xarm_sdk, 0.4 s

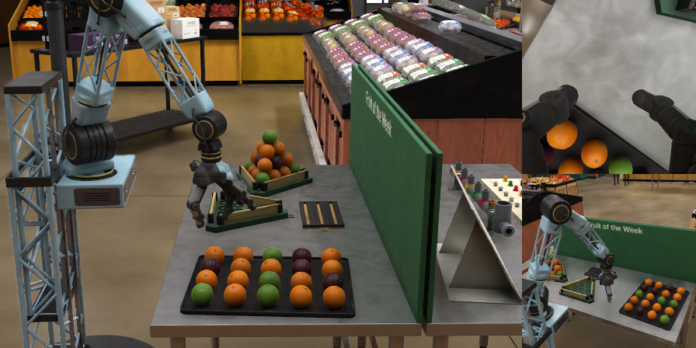R 453 -234 98, 2 2 -100, 82 57 3, 63, tips 0 -49 176, 30 122 159, 0 38 177, -30 122 159. Base. Camera 487 -2325 845, 5 96 -28, 100 -5 -1
arm.set_servo_cartesian([453.3, -234.3, 97.9, 178.4, -0.3, 124.9])
arm.set_gripper_position(354)
arm.move_thumb(0.0, -48.8, 175.7)
arm.move_index(30.3, 121.8, 159.2)
arm.move_middle(0.0, 38.0, 177.2)
arm.move_ring(-30.3, 122.1, 158.8)
base.move(0.0, 0.0, 0.0)

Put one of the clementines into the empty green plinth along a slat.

arm.set_servo_cartesian([456.0, -306.2, 99.2, 179.6, 0.2, 137.2])
arm.set_gripper_position(381)
arm.move_thumb(0.0, -46.3, 176.0)
arm.move_index(30.3, 124.5, 157.0)
arm.move_middle(0.0, 44.5, 177.3)
arm.move_ring(-30.3, 124.8, 156.6)
base.move(-0.1, 0.0, 0.0)
